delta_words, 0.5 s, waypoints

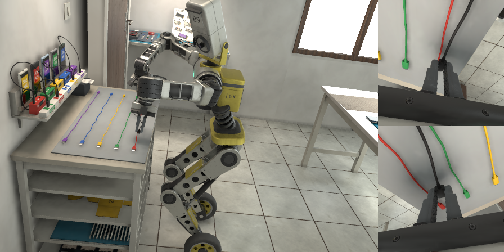R -182 725 1766, 0 95 31, -94 -10 32, 15. L -135 727 1357, -11 95 -30, 99 13 3, 11. Base. Camera 792, 6 45 89, 99 -13 0

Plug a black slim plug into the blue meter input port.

R left 90 up 65 near 86 tipnear 17 cw 17 tipleft 21 close 15 L left 82 up 60 near 14 tipaway 20 ccw 20 tipleft 18 close 11 B500500500
